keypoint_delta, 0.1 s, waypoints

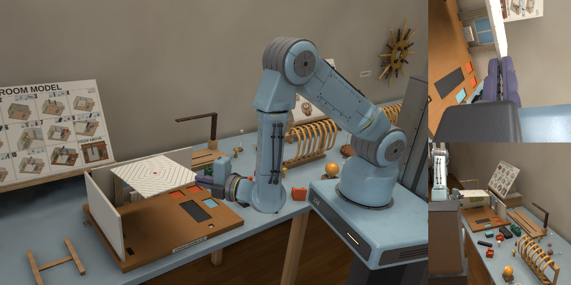R -5 491 855, -86 12 50, -10 -99 8, 4. Base. Camera 702, 3 40 92, 100 -7 0

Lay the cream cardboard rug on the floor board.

R518585508499486502502494501 B500500500
